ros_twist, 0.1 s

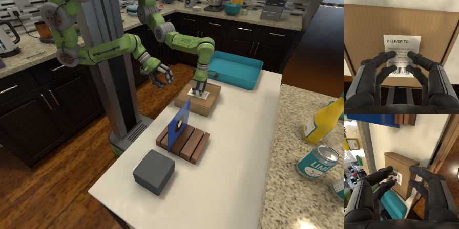R 381 -82 979, 70 14 -70, -69 -14 -71, 33, tips 18 -25 146, 18 24 147, -18 24 147, -18 -24 146. L 519 52 894, 0 0 -100, 9 -100 0, 23, tips 19 19 147, 18 -20 147, -18 -20 147, -18 19 147. Base. Camera 764 -697 1443, -35 63 -69, 86 51 2

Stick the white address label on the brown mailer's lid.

right_twist: {linear: {x: 0.007, y: -0.008, z: -0.001}, angular: {x: 0.00, y: 0.00, z: 0.00}}
right_gripper: {position: 0.034}
right_thumb: {thumb_x: 0.000, thumb_y: 0.000, thumb_z: 0.000}
right_index: {index_x: 0.000, index_y: 0.000, index_z: 0.000}
right_middle: {middle_x: 0.000, middle_y: 0.000, middle_z: 0.000}
right_ring: {ring_x: 0.000, ring_y: 0.000, ring_z: 0.000}
left_twist: {linear: {x: -0.069, y: -0.007, z: 0.021}, angular: {x: 0.00, y: 0.00, z: 0.00}}
left_gripper: {position: 0.020}
left_thumb: {thumb_x: 0.000, thumb_y: 0.000, thumb_z: 0.000}
left_index: {index_x: 0.000, index_y: 0.000, index_z: 0.000}
left_middle: {middle_x: 0.000, middle_y: 0.000, middle_z: 0.000}
left_ring: {ring_x: 0.000, ring_y: 0.000, ring_z: 0.000}
cmd_vel: {linear: {x: 0.000, y: 0.000}, angular: {z: 0.00}}
